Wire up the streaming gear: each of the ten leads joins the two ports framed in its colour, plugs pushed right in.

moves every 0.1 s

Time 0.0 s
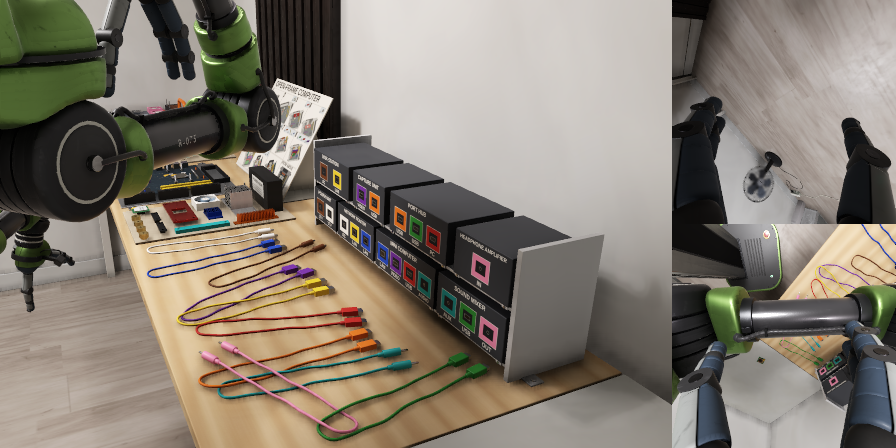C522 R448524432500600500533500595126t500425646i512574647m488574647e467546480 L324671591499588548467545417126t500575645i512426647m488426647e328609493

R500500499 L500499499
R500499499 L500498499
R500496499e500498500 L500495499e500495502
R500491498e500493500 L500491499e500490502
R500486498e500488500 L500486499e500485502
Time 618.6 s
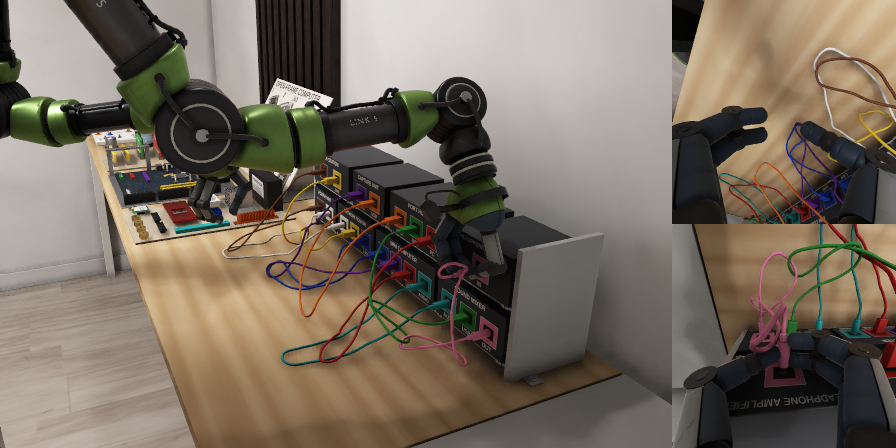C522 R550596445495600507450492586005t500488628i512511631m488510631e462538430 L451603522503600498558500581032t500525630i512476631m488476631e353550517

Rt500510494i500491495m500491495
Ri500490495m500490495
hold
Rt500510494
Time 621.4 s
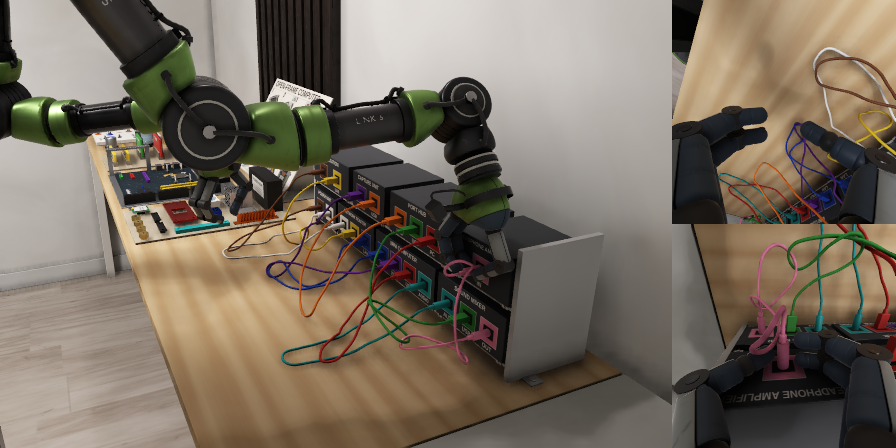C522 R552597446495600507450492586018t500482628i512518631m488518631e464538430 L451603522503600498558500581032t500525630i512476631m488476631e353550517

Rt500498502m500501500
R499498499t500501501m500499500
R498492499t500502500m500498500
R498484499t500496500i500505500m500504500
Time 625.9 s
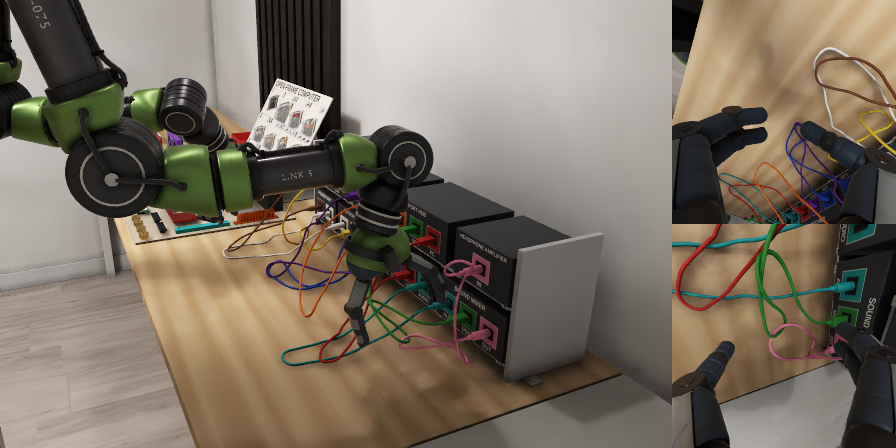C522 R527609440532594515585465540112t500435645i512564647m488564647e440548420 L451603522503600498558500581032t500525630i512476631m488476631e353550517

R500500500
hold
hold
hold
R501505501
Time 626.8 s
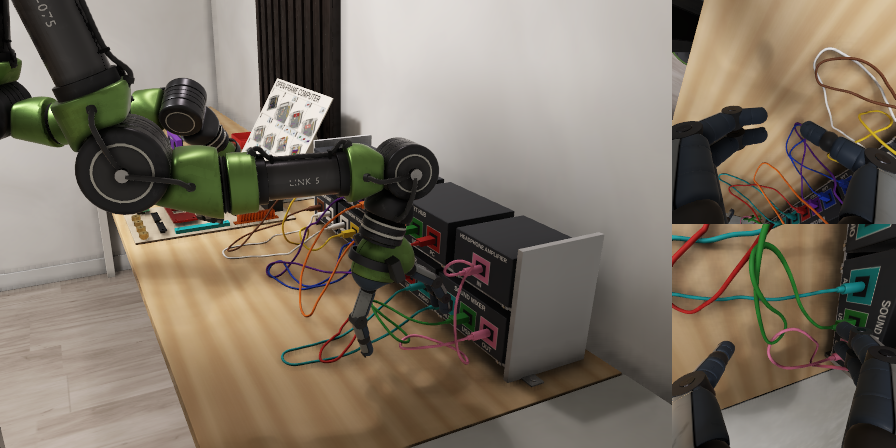C522 R529614441531594515585466540112t500435645i512564647m488564647e443547421 L451603522503600498558500581032t500525630i512476631m488476631e353550517

R504518502
R503514502
R503510501
R503506502
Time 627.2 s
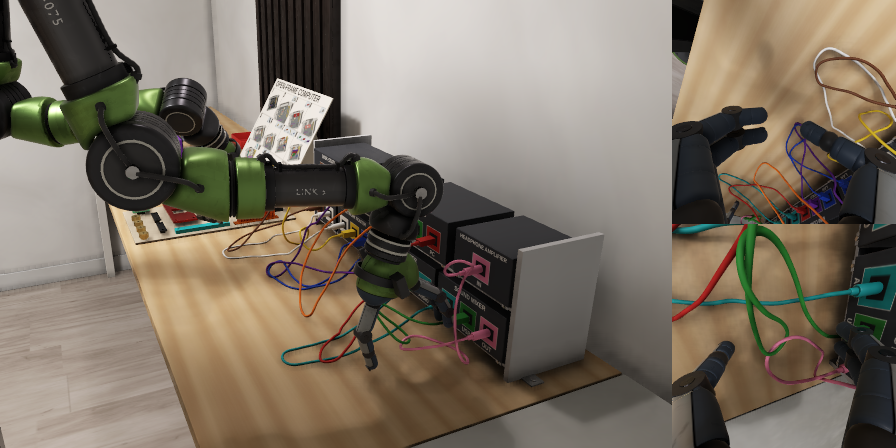C522 R530619442531594515585466540112t500435645i512564647m488564647e445547421 L451603522503600498558500581032t500525630i512476631m488476631e353550517

R503503501
R503500502
R503499501
R502499501
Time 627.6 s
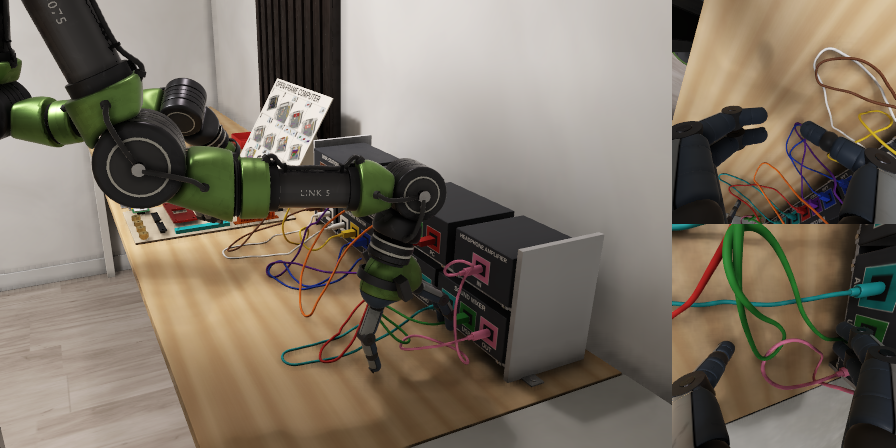C522 R532621442531594515585466540111t500435645i512564647m488562647e447546422 L451603522503600498558500581032t500525630i512476631m488476631e353550517

hold
hold
R503499501m500503499
R504499502i500502499m500504499
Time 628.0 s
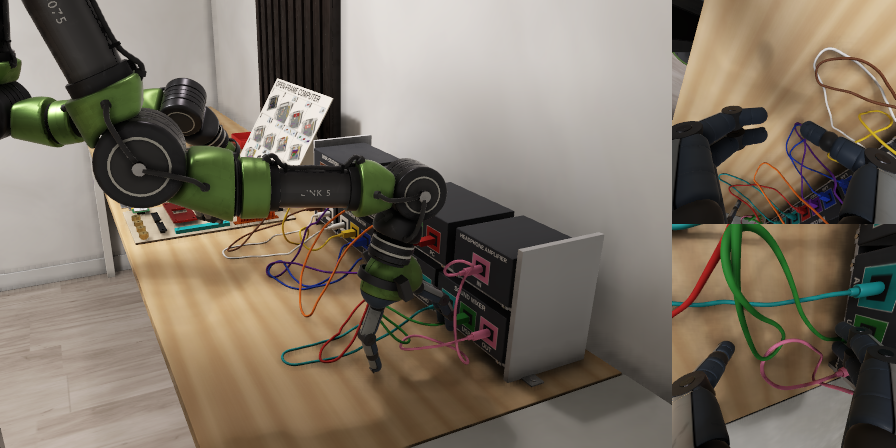C522 R532621442531594515585466540110t500435645i512563647m488562647e447546422 L451603522503600498558500581032t500525630i512476631m488476631e353550517

R506498502
R507498502m500506499
R507499502i500505499m500508499
R508499502i500507499
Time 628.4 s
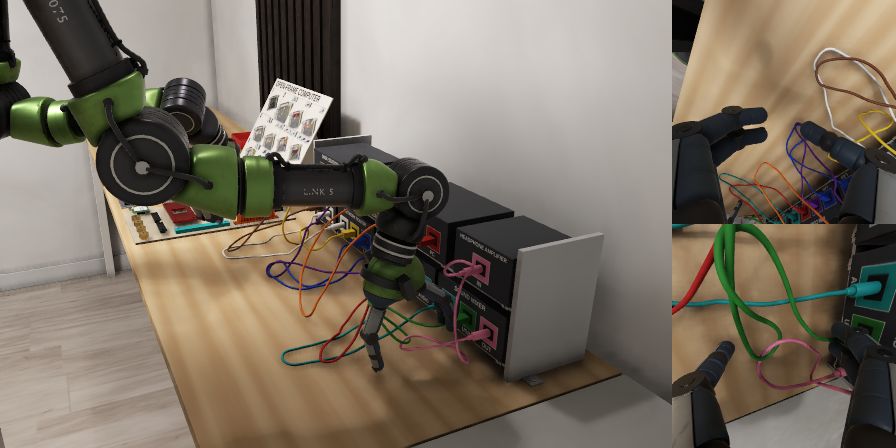C522 R533621442531594515585466540106t500435645i512559647m488558648e448546422 L451603522503600498558500581032t500525630i512476631m488476631e353550517

Ri500509498m500512497
Ri500511498m500514497
Ri500512497m500515496
Ri500514497m500517496
Ri500515497m500518495
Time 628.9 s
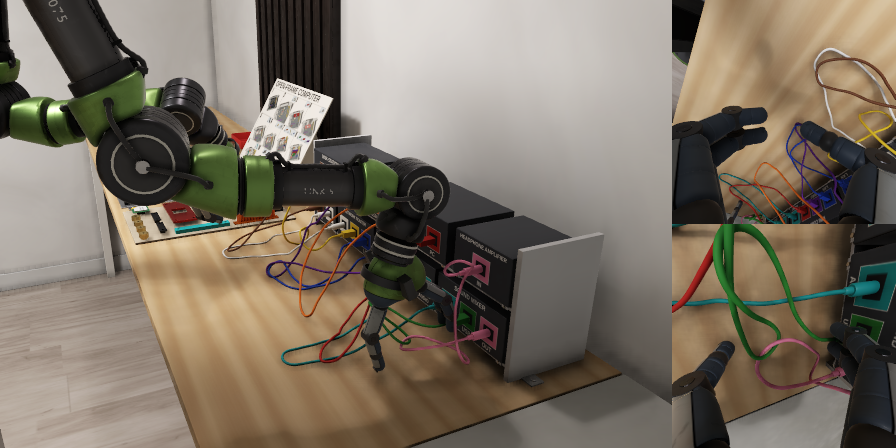C522 R533621442531594515585465540106t500435645i512558648m488557648e448546422 L450603522503600499558500581032t500525630i512476631m488476631e353550517

Ri500516496m500519495
R507499503i500516496m500520494
R509498504i500517495m500520494
R511498505i500518495m500521493
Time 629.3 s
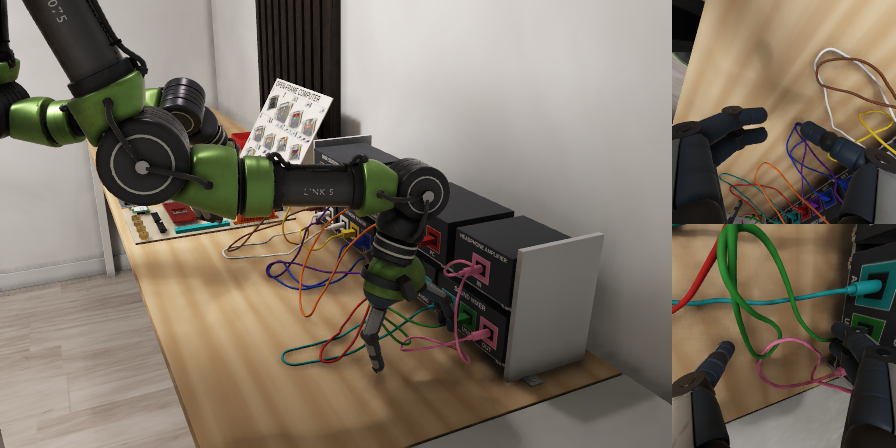C522 R533621442531594515585466540107t500435645i512559648m488559648e448546422 L450603522503600499558500581032t500525630i512476631m488476631e353550517

R512497506i500519495m500522493
R514497506i500520494m500523492
R515497507i500521494m500524492
R516497507i500523493m500526491
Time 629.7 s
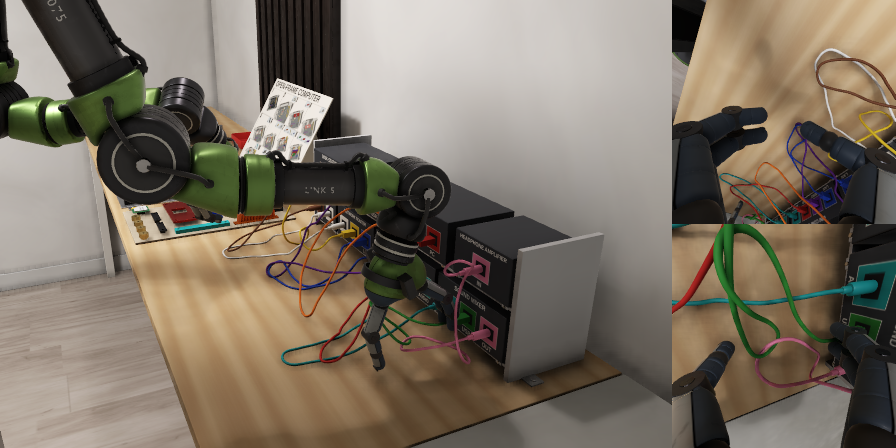C522 R533620442531594515585465540106t500435645i512558648m488558648e449545422 L450602521503600499558499581032t500525630i512476631m488476631e353550517

Ri500524493m500527491
Ri500526492m500529490
Ri500527491m500530490
Ri500529491m500532489
Ri500530490m500533488
Ri500531489m500534488
R516498507i500532489m500535487
R517498507i500532488m500535486
R518498508i500533487m500536485
R519497508i500534487m500537485
R520497509i500535486m500537484
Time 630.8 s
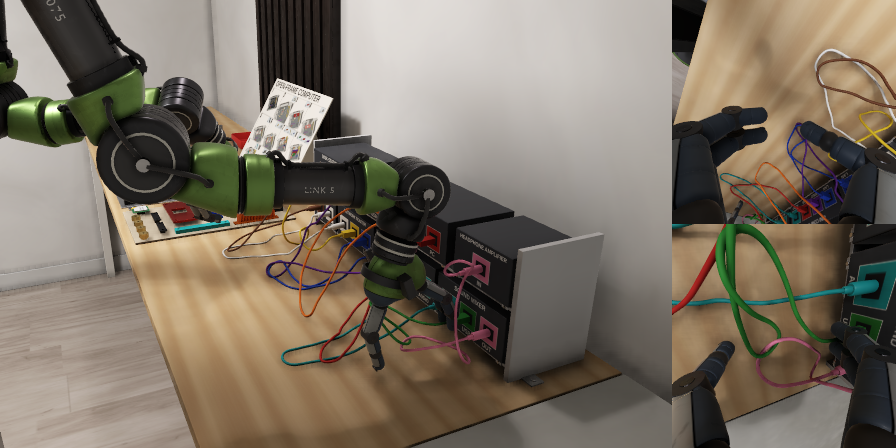C522 R533620442531594515585466540107t500435645i512559648m488559648e449545422 L450602521503600499558499581032t500525630i512476631m488476631e353550517

Ri500535485m500538483
Ri500536485m500539483
Ri500537484m500540482
R520497509i500538484m500541482
Ri500539483
Ri500540482m500542481
Ri500541482
R518497508i500542481
R507499502m500543480
R497501498i500542480
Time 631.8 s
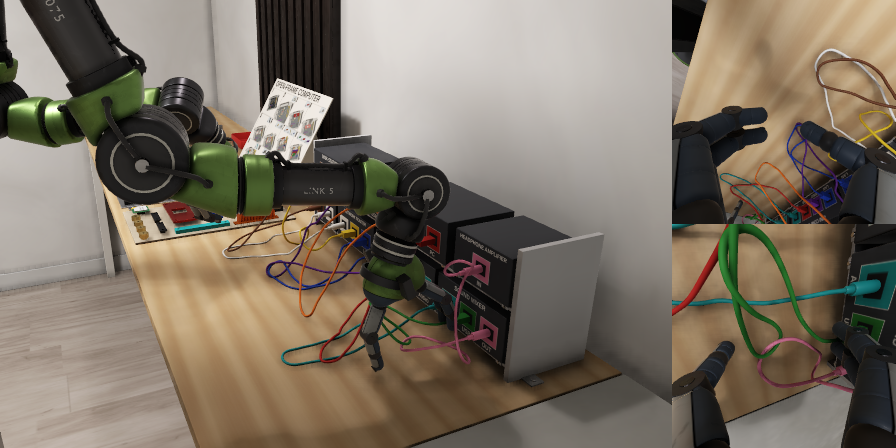C522 R532621442531594515585466540110t500435645i512562647m488562647e449545422 L450602521503600499558499581032t500525630i512476631m488476631e353550517

R495500497m500540480
R498496499
R500488500i500527484m500528484
R501479500i500523487m500523487
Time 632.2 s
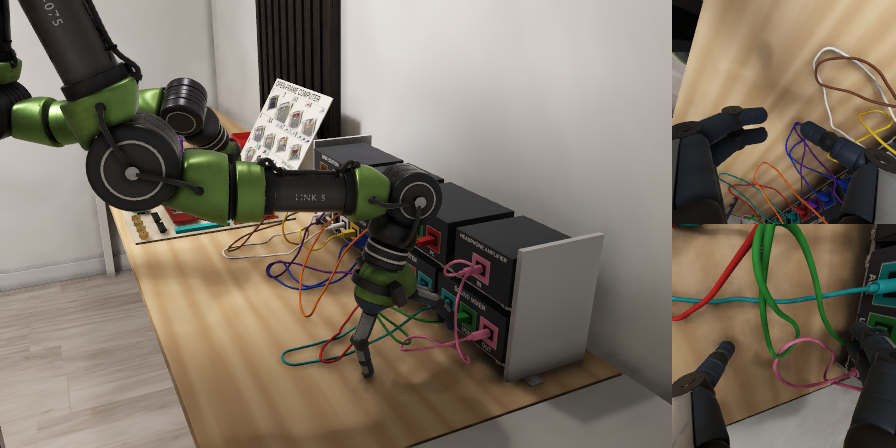C522 R529622440529595514586468540126t500435645i512578642m488578642e445547421 L451603522503600499558500581032t500525630i512476631m488476631e353550517

R499472500i500518490m500519489
R495472498i500496502m500500499
R491477497i500475512m500476512
R493482496i500473512m500473512
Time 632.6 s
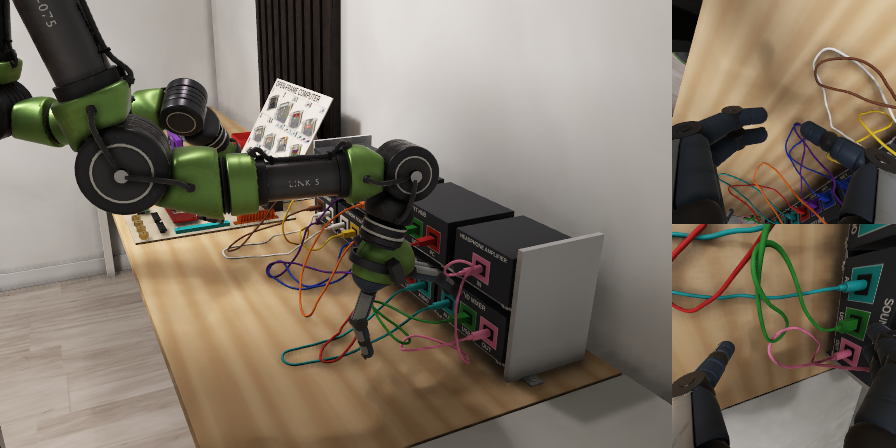C522 R528613440531594515585466540126t500435645i512585639m488586638e442548420 L451603522503600498558500581032t500525630i512476631m488476631e353550517

R495489498i500480508m500478509
hold
R498498500i500495501
hold
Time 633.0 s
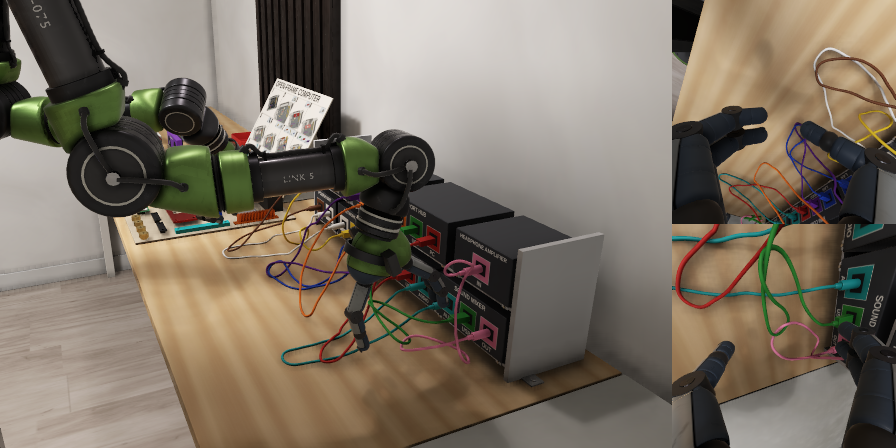C522 R527610439531594515585466540113t500435645i512565646m488565646e440548420 L451603522503600498558500581032t500525630i512476631m488476631e353550517

hold
R499498500 L501499500t500499500i500501500m500501500
R497494499501500495500 L508496499500497500500t500498499m500501499
R493487497502499491500 L518493498500494500500t500495498i500504499m500504499
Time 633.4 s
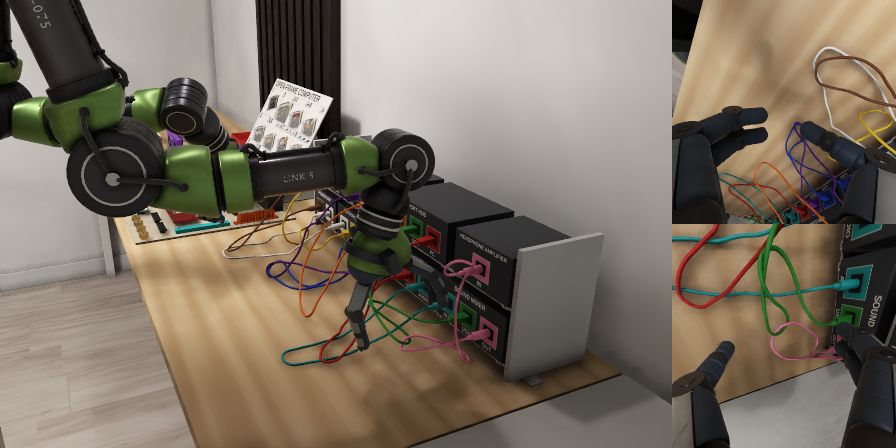C522 R527609439532594515584465540112t500435645i512564646m488565647e440548420 L452603522503600498558500582031t500524630i512476631m488477631e354550517

R488477495503499487500 L533489497499488500500t500498499i500501499m500501499
R485468493502497485500 L544485496499483500500t500495498i500504499m500504499
R484464493499490485500 L552483496499477499500t500499500i500501500m500501500
R485465493495480488500 L554482495499473499500t500496498i500504499m500503499
